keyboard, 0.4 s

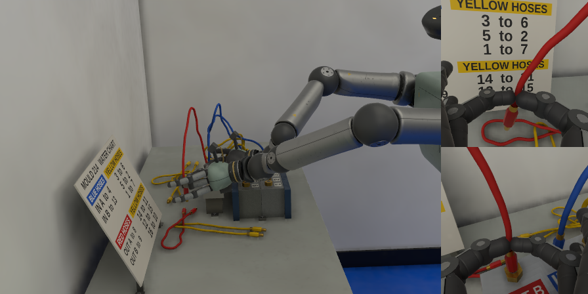R -74 567 1637, -91 20 36, 37 0 93, 0, tips 0 -13 131, 23 77 146, 0 3 132, -23 76 146. L -135 536 1412, -95 21 21, 22 -1 98, 0, tips 0 10 130, 23 -77 145, 0 -6 131, -23 -78 145. Base. Camera 726, -2 30 95, 100 5 0

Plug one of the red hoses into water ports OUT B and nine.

R> d1 f15
